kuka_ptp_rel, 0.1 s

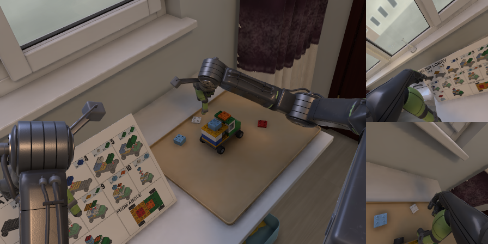R joints 46 31 -28 89 13 -102 61, 582 -338 118, 0 2 -100, 68 -73 -1, 33, tips 16 9 120, 17 70 108, 6 44 74, -10 41 66, -22 39 60. L joints 95 48 -59 97 70 -98 42, 533 249 365, 0 0 -100, -100 0 0, 96, tips 15 12 123, 21 -106 124, 4 -106 125, -13 -107 122, -28 -104 102. Torso joints 371. Base. Camera 116 385 835, 45 -59 -67, -84 -53 -9

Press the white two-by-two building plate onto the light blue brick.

R: PTP_REL {A1 1.60, A2 -2.02, A3 -0.40, A4 -5.64, A5 -2.68, A6 0.31, A7 3.22}
R: GRIP(21.5)
R: SET_thumb({thumb_x 0.5, thumb_y 3.4, thumb_z 0.3})
